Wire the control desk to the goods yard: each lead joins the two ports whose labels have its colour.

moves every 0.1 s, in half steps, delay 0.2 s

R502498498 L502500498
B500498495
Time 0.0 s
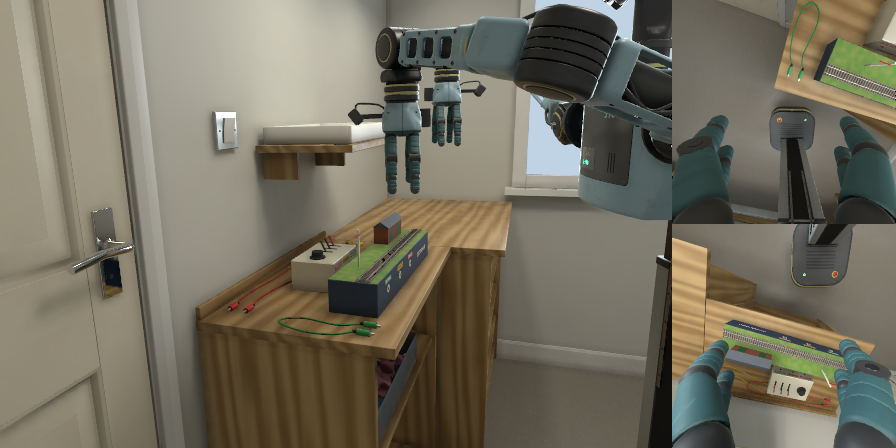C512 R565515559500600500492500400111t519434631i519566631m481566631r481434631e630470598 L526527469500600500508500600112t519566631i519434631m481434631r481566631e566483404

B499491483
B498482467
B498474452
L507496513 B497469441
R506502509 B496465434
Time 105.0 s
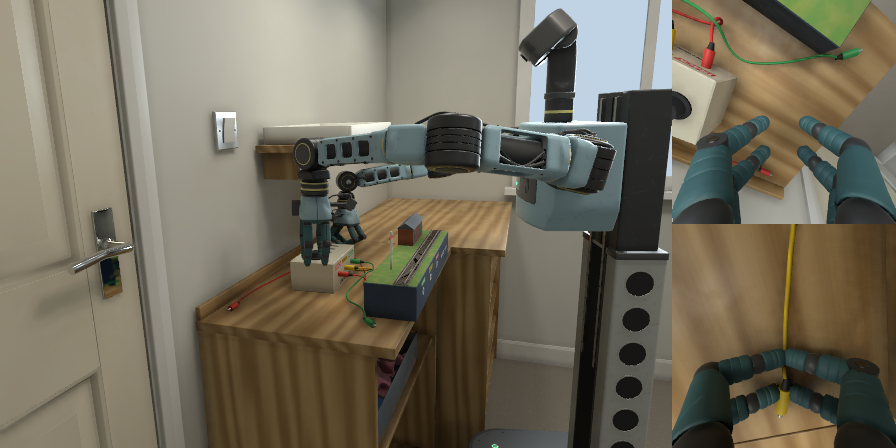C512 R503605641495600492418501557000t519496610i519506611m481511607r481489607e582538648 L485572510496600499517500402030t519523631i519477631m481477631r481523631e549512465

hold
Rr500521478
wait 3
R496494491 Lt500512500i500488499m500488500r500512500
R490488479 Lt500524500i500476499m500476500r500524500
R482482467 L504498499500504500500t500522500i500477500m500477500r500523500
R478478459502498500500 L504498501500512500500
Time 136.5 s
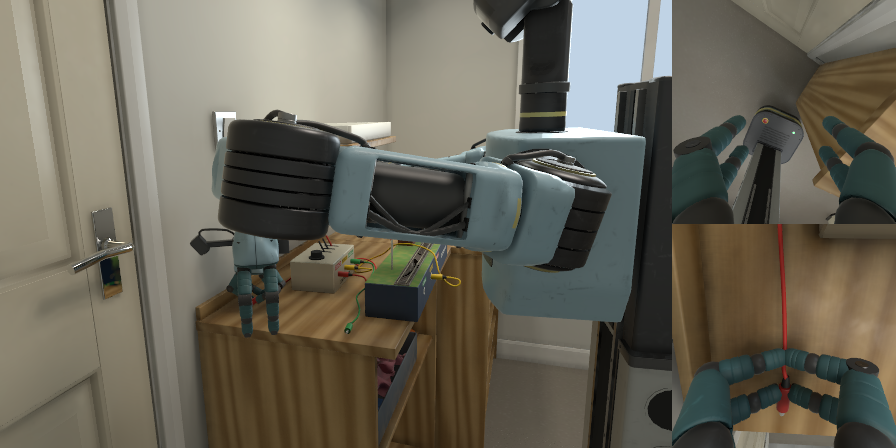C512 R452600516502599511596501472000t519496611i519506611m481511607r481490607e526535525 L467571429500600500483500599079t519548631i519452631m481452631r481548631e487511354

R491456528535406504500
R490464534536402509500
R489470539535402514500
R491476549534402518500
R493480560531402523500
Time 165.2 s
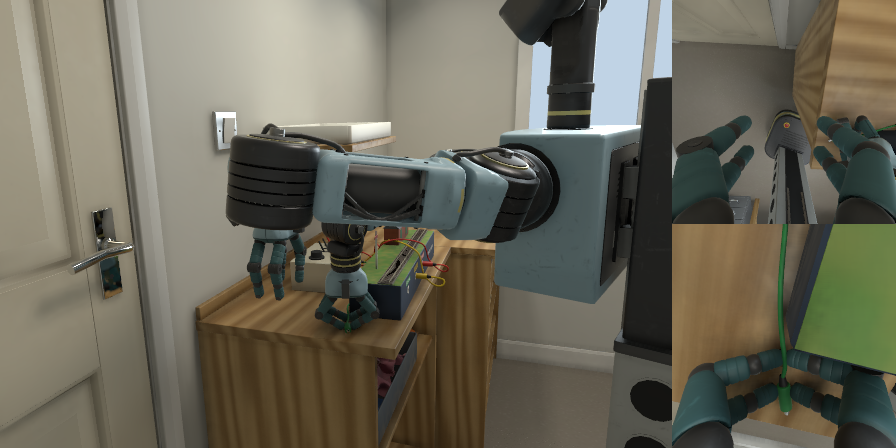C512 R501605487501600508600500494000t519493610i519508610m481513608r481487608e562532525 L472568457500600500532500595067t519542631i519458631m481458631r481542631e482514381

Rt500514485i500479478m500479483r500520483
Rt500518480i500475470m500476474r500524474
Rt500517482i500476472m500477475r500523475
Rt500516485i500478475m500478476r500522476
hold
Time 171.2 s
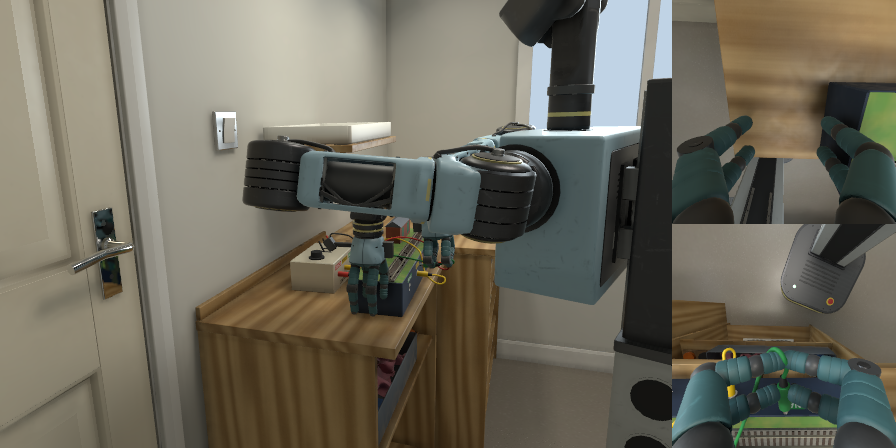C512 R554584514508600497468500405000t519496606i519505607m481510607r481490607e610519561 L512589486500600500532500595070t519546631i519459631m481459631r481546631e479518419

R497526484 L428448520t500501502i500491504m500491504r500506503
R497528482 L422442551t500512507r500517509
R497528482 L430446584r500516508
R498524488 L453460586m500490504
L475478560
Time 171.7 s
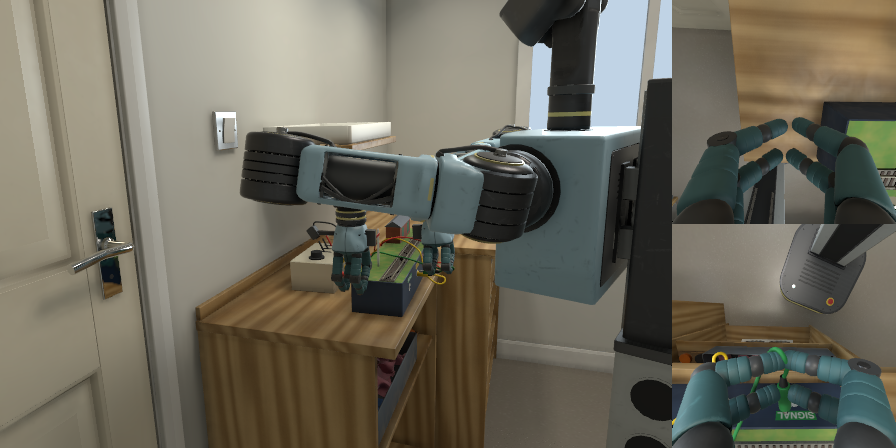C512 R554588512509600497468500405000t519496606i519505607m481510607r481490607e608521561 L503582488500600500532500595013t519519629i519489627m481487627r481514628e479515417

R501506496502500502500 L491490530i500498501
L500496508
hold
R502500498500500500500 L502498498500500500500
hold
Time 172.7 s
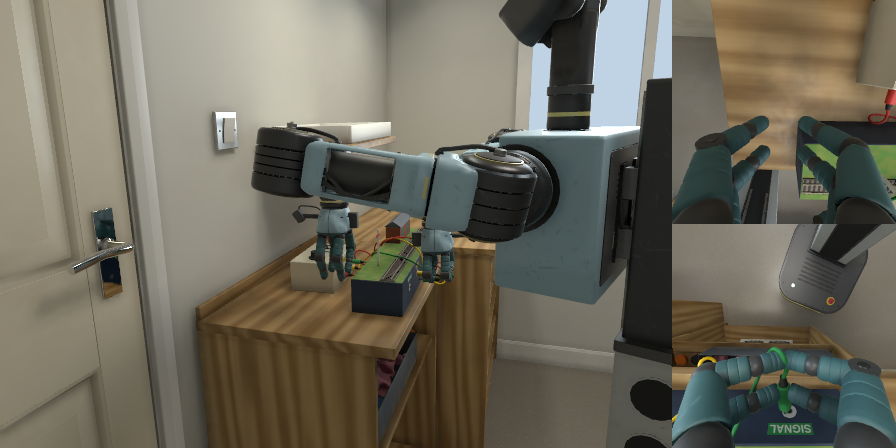C512 R553592510508600497468500405000t519496606i519505607m481510607r481490607e606522560 L496577500500600500532500595030t519523631i519477631m481477631r481523631e481514425

R499512494 L521506610
R497516493 L524516605
R496516491 L525528589
R496514491 L520540561
R497512493 L515552538
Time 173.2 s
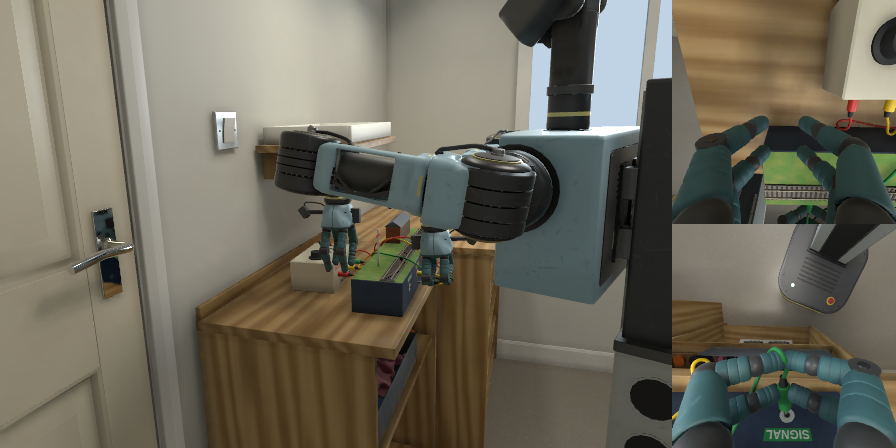C512 R553593509508600497468500405000t519496606i519505607m481510607r481490607e604523560 L499578517501600499532501595030t519523631i519477631m481477631r481523631e489516441

R497508494 L508554519
R497506496 L506552509
L502536502
hold
hold
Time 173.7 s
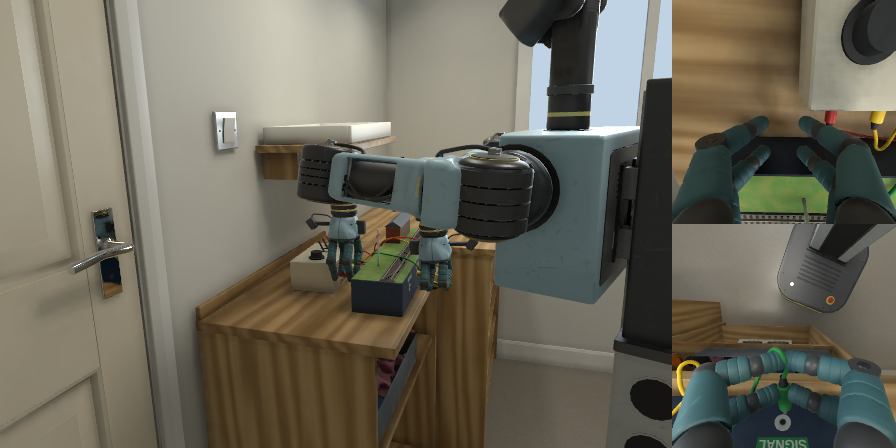C512 R552596509508600497468500405000t519496606i519505607m481510607r481490607e603524560 L502588525500600499532501595030t519523631i519477631m481477631r481523631e495522450

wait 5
L499498496
hold
hold
hold
R496500501500506500500 L507500497502500502500
R489500504500512500500 L512500498
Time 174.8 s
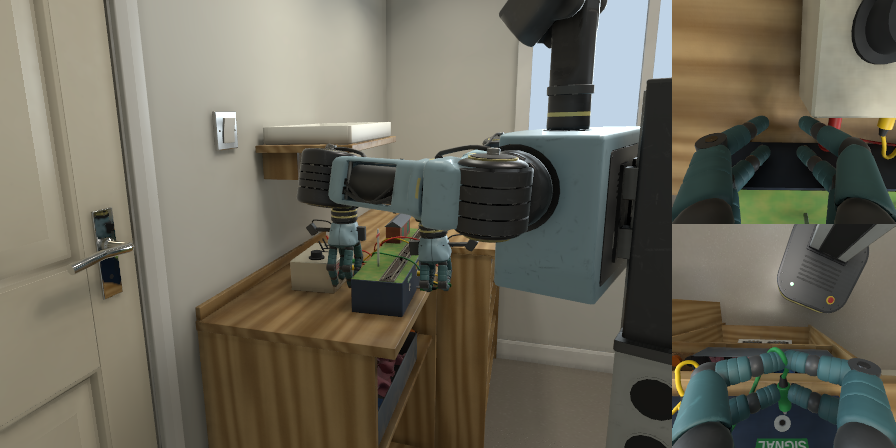C512 R552596509508600497468500405000t519496606i519505607m481510607r481490607e602524560 L502590525500600500532500595030t519523631i519477631m481477631r481523631e495523450

R485500505 L516500497
R483500505 L513500495
R482500503 L511500496
R482498503 L509500494
R482498503 L509498494
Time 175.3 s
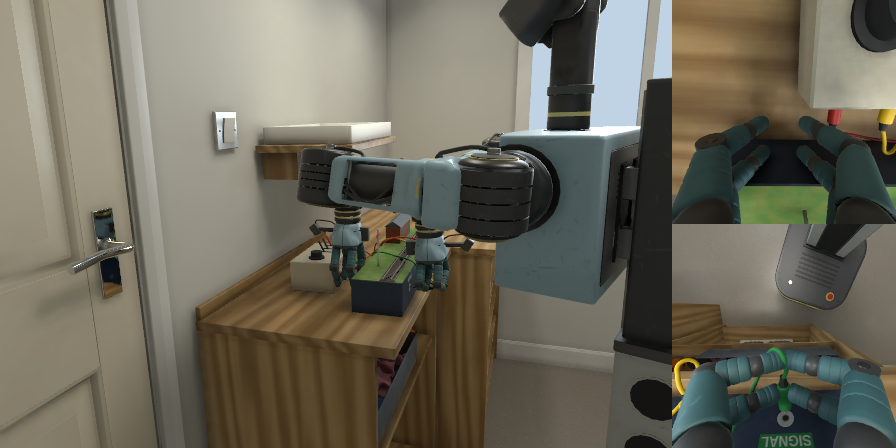C512 R549596510508600497463500407000t519496606i519505607m481510607r481490607e602525559 L504591525499600500532500595030t519523631i519477631m481477631r481523631e495523450

R485498505500500502500 L509498494
R485498505 L511498494
R486498503
R488496502
L511498496
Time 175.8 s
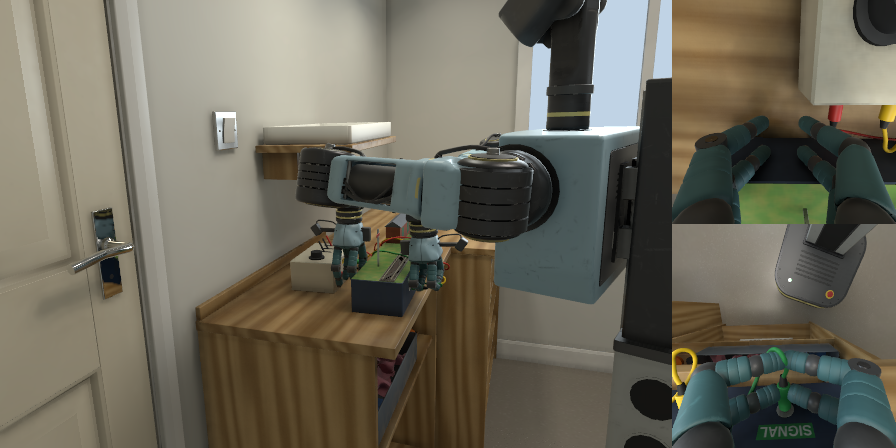C512 R547596510508600497463500407000t519496606i519505607m481510607r481490607e600525559 L504591525499600500532500595030t519523631i519477631m481477631r481523631e494523450

hold
hold
R498496498 L506498499r500501500
R502496498 L502498500
R504496497 L494498503
L489498504
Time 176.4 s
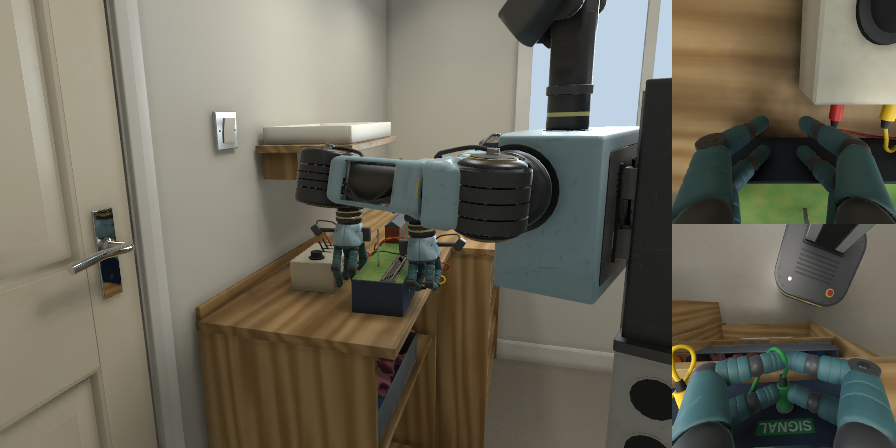C512 R546596511508600497463500407000t519496606i519505607m481510607r481490607e600525559 L504591525500600500532500595030t519523631i519477631m481477631r481523631e494523449

R504498497
hold
L498500498
hold
hold
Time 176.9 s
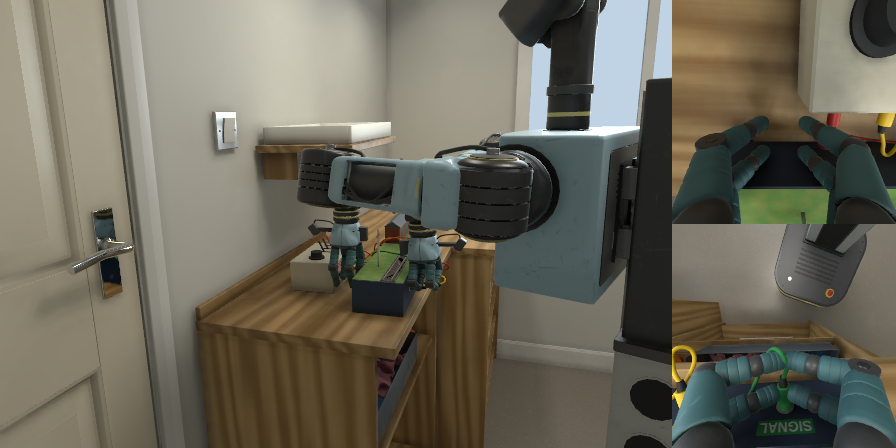C512 R546596511508600497463500407000t519496606i519505607m481510607r481490607e600525559 L503591526500600500532500595030t519523631i519477631m481476631r481523631e495523450

hold
Rt500512488i500481479m500480479r500520479
Rt500502496i500492491m500490490r500511490
Rt500489501i500508500m500504499r500496499
Rt500484503i500515502m500510502r500491502
Rt500484504i500517503m500510502r500490502
Rt500488502i500510502r500491502
R502498498t500493501i500504501m500503501r500497501
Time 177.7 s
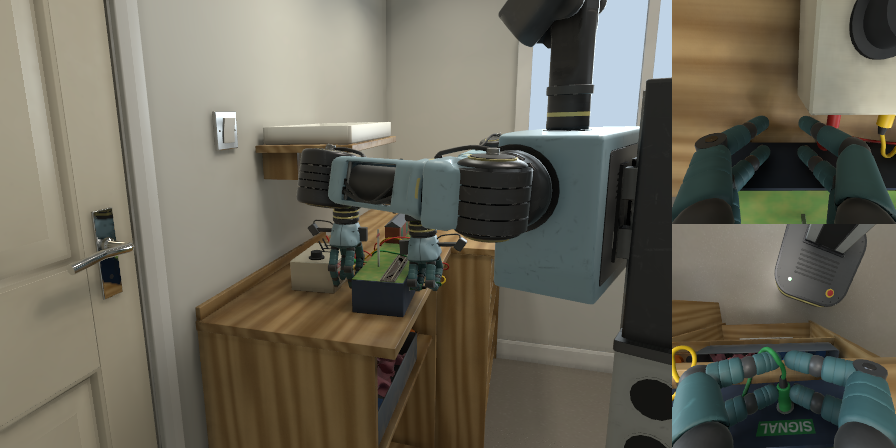C512 R546596511508600497463500407008t518487607i519511607m481514607r481486607e600525559 L502591526500600500532500595030t519523631i519477631m481476631r481523631e495523450

hold
Rr500501500
Rt500500501i500499500m500499500
hold
Rt500501500
Rt500502500
hold
Rt500502500
hold
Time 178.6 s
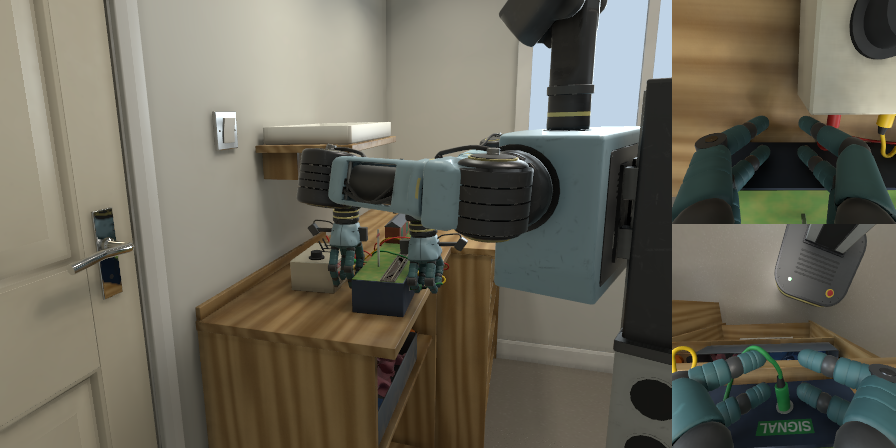C512 R546596510508600497463500407025t518478610i519520609m481520609r481480609e600525559 L502591526500600500532500595030t519523631i519477631m481476631r481523631e495523450

Rt500501500
R499498496
Rt500501499
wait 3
R504496499t500494501i500506500m500505500r500495500 L500488498t500506500i500495500m500495500r500505500
R506492501t500483511i500518511m500518511r500483511 L499478496t500515500i500485500m500485500r500515500
R508484500t500485510r500483511 L499464496t500514500i500486500m500486500
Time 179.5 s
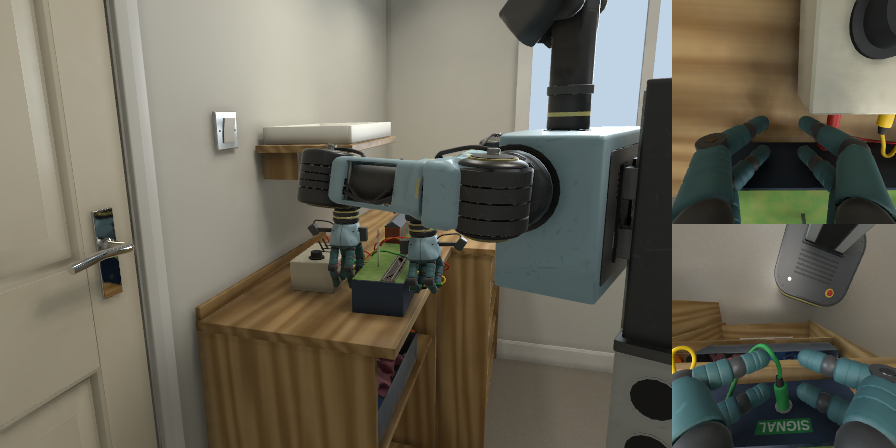C512 R546596510507600497463500407023t518480609i519520609m481520609r481479609e600525559 L502591526500600500532500595030t519523631i519477631m481476631r481524631e495523450

R511476502t500486508 L499452494
R513460502t500490505 L496436489
R516444501t500492503 L491420483
R520420498500498502500t500494502 L485406472
R524400496 L480400459
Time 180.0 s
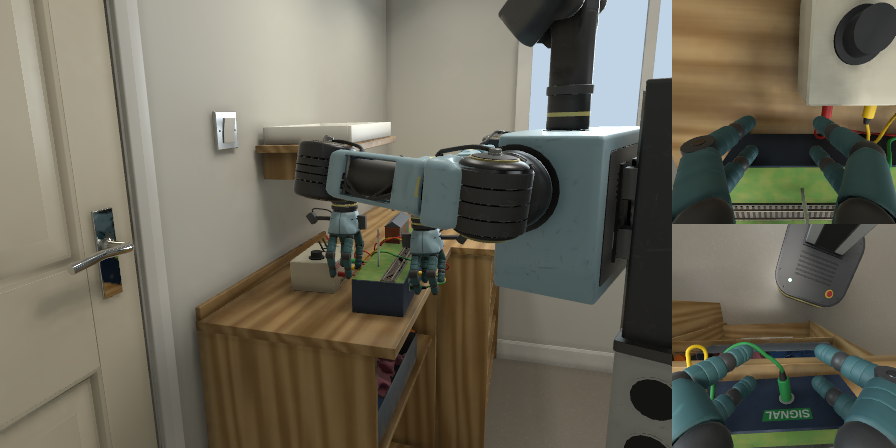C512 R548591511507600497463500407058t519462621i519537620m481537620r481462620e602523559 L502582525499600501532499595059t519538631i519463631m481462631r481538631e494520449

R531386492500496502500t500494500e531444502 L480402449
R534384485500498502500t500501499e526448499 L479408443
R534394484502498502500t500504498e524452498 L481424444
R529412482e518460497 L485438452
R522440488 L492460467
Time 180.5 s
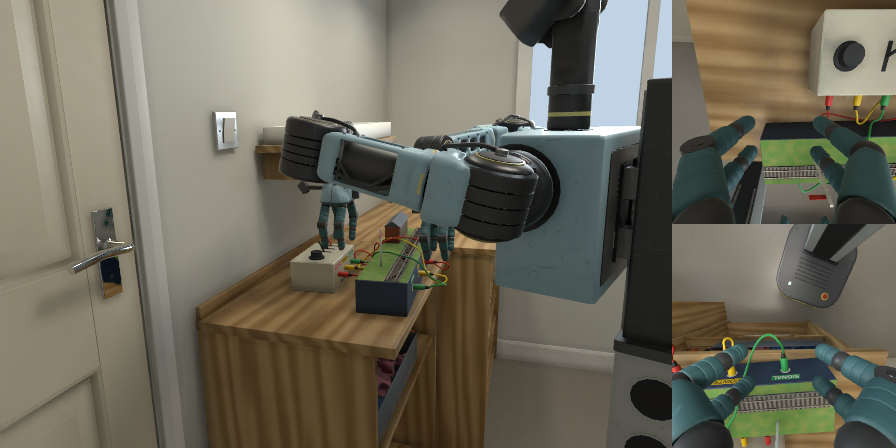C512 R553571510505600497464499407062t518459621i519537620m481538620r481462620e608515560 L498563517499600501532499595059t519538631i519462631m481462631r481538631e490511441

R513468492500500500500t500501500
L499492492
hold
hold
hold
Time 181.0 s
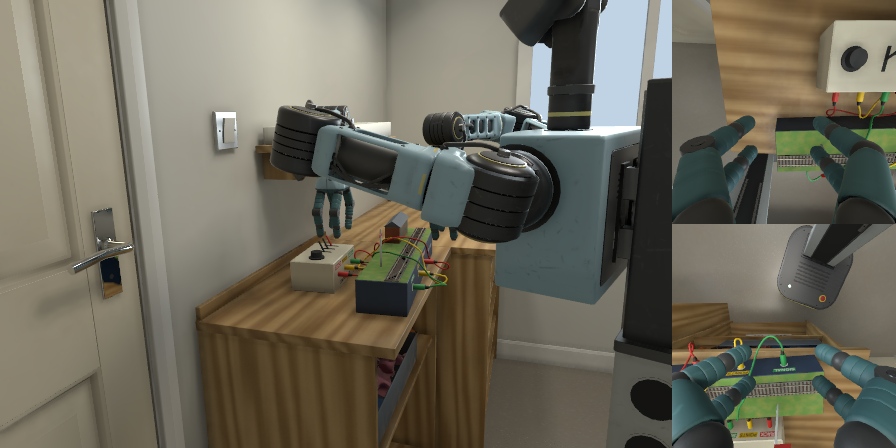C512 R556562508505600498464500407059t518462620i519537620m481538620r481462620e610509560 L496557512499600501532500595059t519538631i519462631m481462631r481538631e487507435

hold
hold
hold
hold
hold
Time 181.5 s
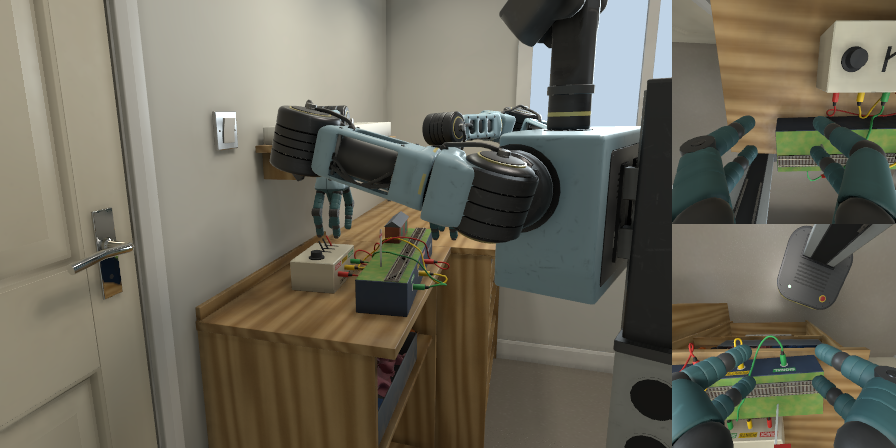C512 R556562508505600498464500407059t518462620i519537620m481538620r481462620e610509560 L496557512499600500532500595059t519538631i519462631m481462631r481538631e487507435

hold
hold
hold
hold
hold
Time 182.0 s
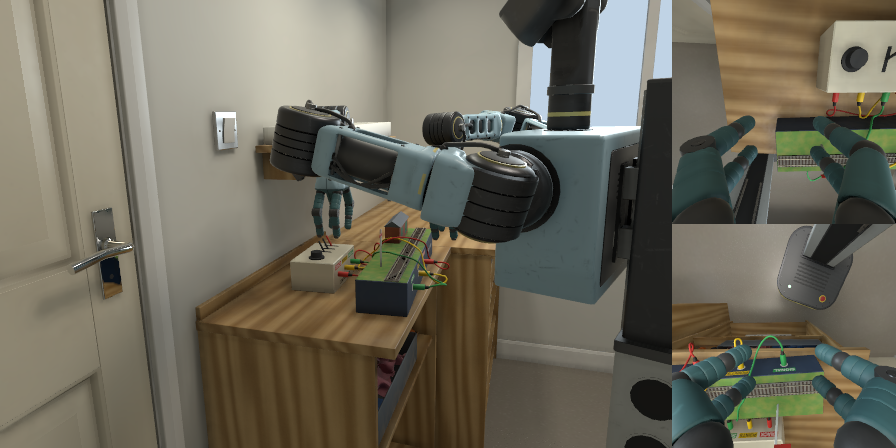C512 R556562508505600498464500407059t518462620i519537620m481538620r481462620e610509560 L496557512500600500532500595059t519538631i519462631m481462631r481538631e487507435

done
